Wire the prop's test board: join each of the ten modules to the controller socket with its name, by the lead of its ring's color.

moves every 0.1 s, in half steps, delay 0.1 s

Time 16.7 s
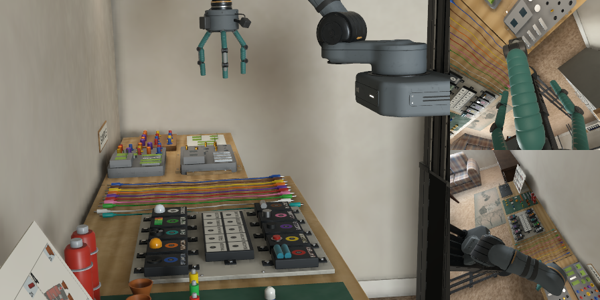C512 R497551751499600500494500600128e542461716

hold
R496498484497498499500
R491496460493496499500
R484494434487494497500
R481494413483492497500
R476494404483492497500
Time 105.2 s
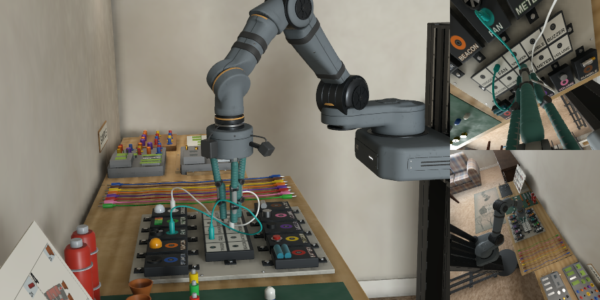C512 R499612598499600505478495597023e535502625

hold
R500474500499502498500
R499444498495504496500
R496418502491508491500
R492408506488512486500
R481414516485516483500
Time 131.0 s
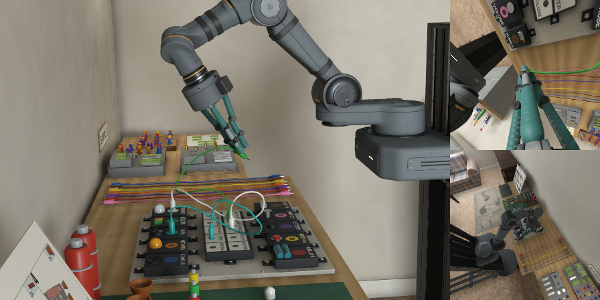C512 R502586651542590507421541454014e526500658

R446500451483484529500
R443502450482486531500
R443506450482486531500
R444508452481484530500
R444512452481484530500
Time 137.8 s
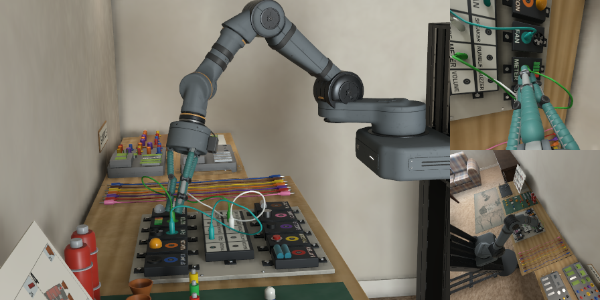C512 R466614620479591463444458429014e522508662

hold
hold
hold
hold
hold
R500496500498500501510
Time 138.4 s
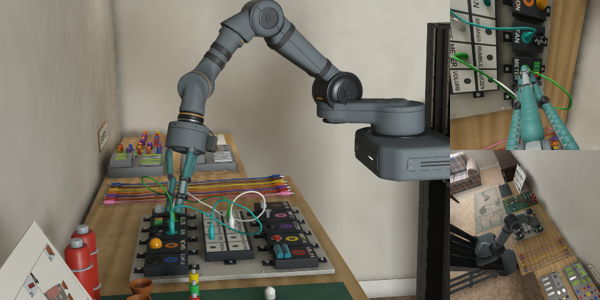C512 R466614620480591464443459428014e522508662

R500496500498500501509
hold
hold
hold
R501502502
hold
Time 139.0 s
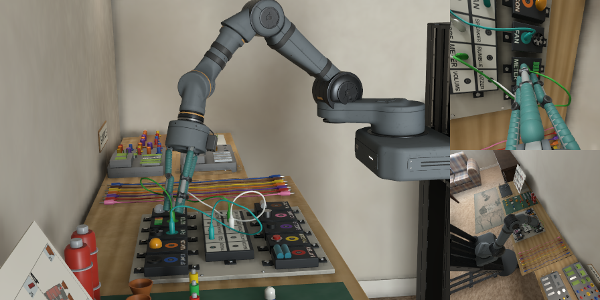C512 R466614620480591463444459429023e522508663

hold
hold
R505476509505500506500
R513450520509502509500
R521428532507502505500
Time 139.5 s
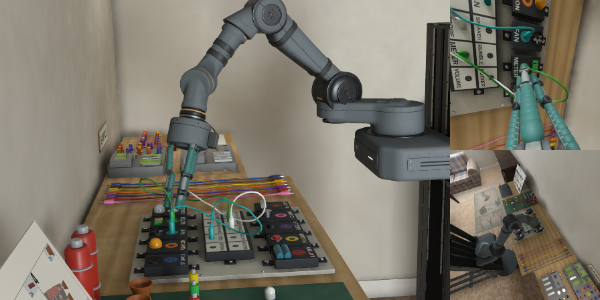C512 R467608622476591466445459428023e527503663

R525420541506502499500
R533424551512508492500
R541438555519514484500
R542460553523518479500
R541482549525520478500
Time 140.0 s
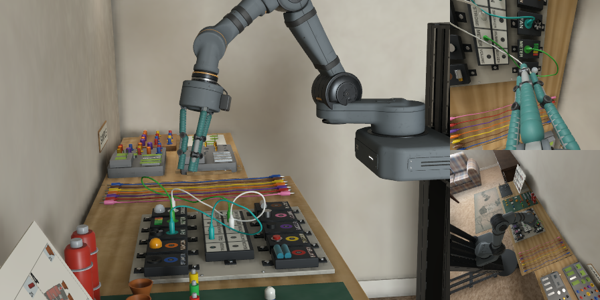C512 R477590635482596480435473429023e540492667

R538496548524520477500
R537500546523520475500
R538502544523520475500
R538502544522520473500
R538504544521520471500
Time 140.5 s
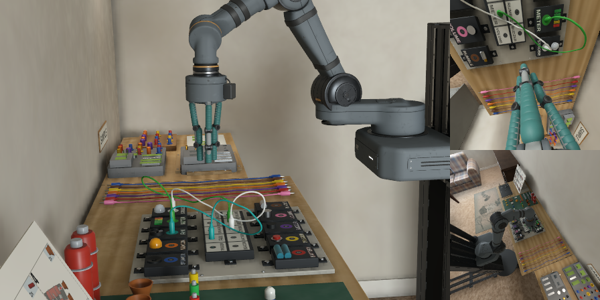C512 R487590648502600502420503440023e537493663

R538506544519520472500
R538508544519520472500
R538508544517520471500
R535510543517520471500
R535514543514520470500
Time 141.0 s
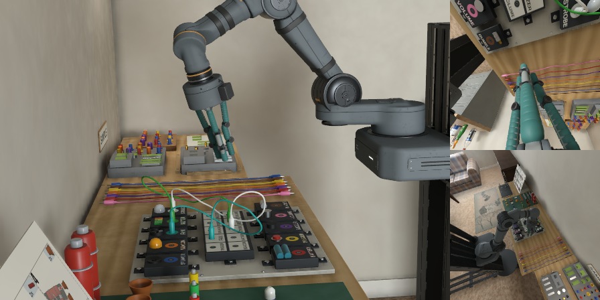C512 R497592660530594515415534459023e528499662

R535516543512520471500
R536516544511520470500
R536518544511518470500
R536520544511518470500
R536522544509520469500
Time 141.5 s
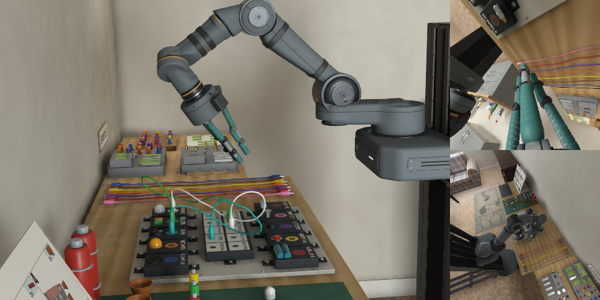C512 R508596672559579516423561480023e515509666

R534522545507520470500
R534524545506518468500
R536528540504516469500
R535546534504514469500
R533560526504510469500
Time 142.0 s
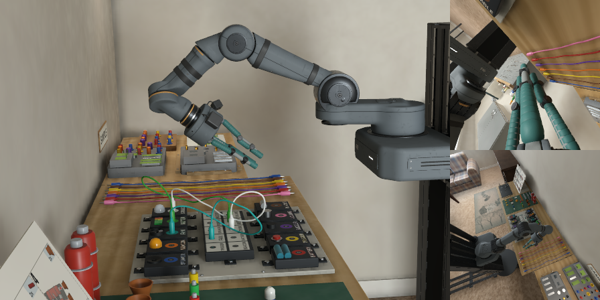C512 R517605683582557508443582495023e504528676

R526564516502506472500
R519558506501502479500
R514544502503500487500
R509530500501500493500
R503514501
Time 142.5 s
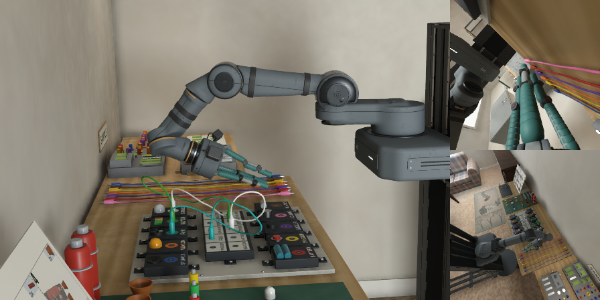C512 R523619686591540506460592498023e498549679

hold
hold
hold
hold
hold
R519504502
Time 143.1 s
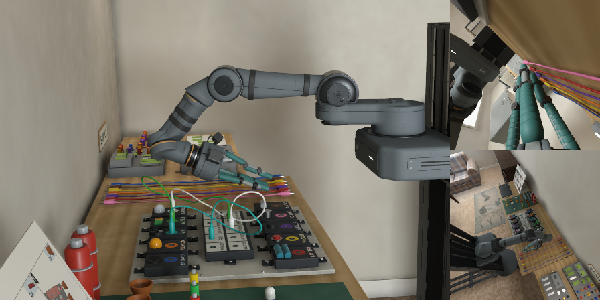C512 R523619686591541506460591498023e498549679

R537506502500498500500
R543508501
R540510500
R528516502
R513518503
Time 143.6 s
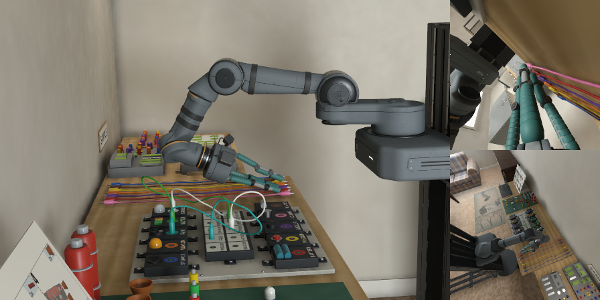C512 R532622686591540507460591498023e499544679

R503516501
R500510500500500500476
R500506500
R498508501
R499506503
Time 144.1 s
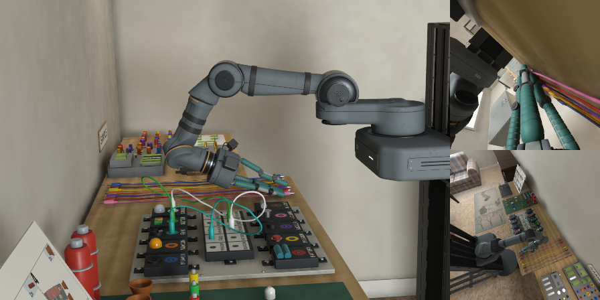C512 R533625686591540506460592497016e499547679

R499508503
hold
hold
hold
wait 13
R497476499504500503500
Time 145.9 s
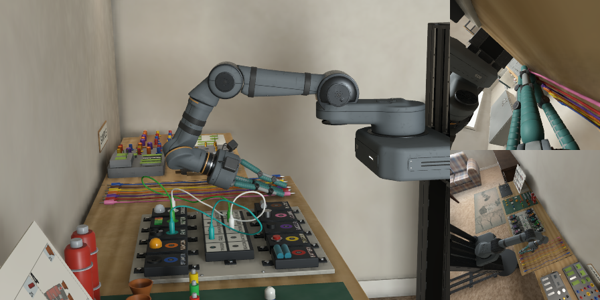C512 R533625686592540506461592498015e499547679

R497444495508502503500
R495416487512502505500
R493404481517504507500
R487406475524506508500
R485418470530508510500
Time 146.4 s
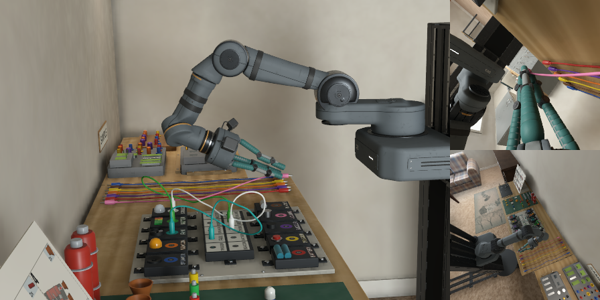C512 R531606683589545508454588509015e505526675

R484440468531508513500
R485462465531510513500
R483476466532512515500
R480484465531512518500
R483486466531512518500
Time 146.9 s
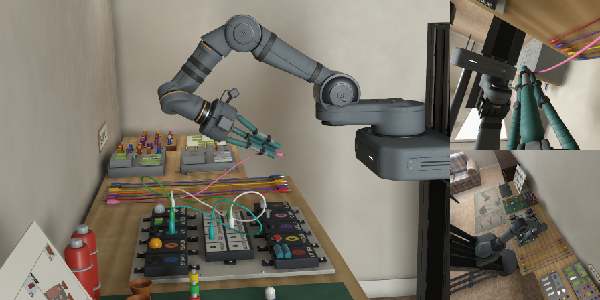C512 R527593674583554515445574539015e511515666

R483486466530514519500
R481486467528516519500
R482488469528516519500
R481488467528516519500
R481488467526516520500
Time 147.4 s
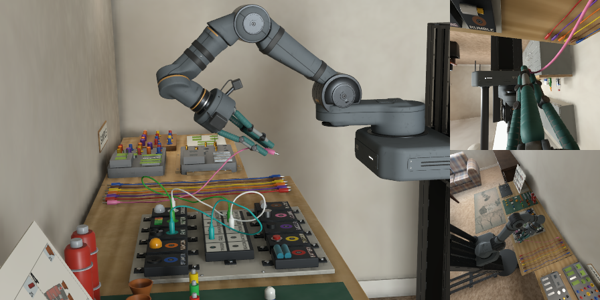C512 R522589665574564521441548565015e516510658

R481490467526516520500
R481492467526516520500
R481494467524518521500
R481496467523518522500
R482498469523520522500
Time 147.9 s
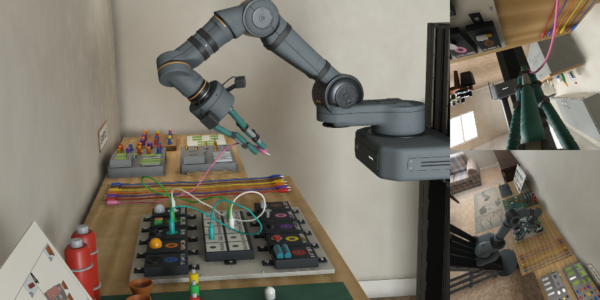C512 R516587655564572526446518582015e519507650

R481500467523520522500
R479500468521520523500
R479502468519520524500
R481504467519522524500
R480506465519522524500
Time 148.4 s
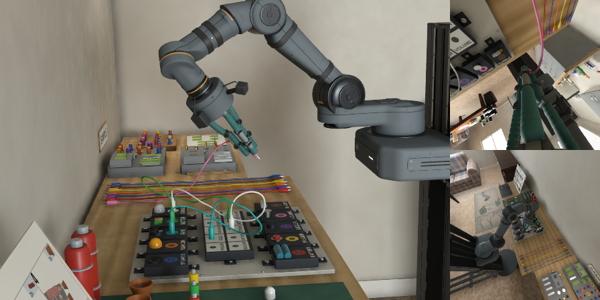C512 R511587646553579530463490592015e522505643

R478506466517522525500e507500483
R478506466515524526500
R477508469515524526500
R479508468515524526500
R478508466514524527500
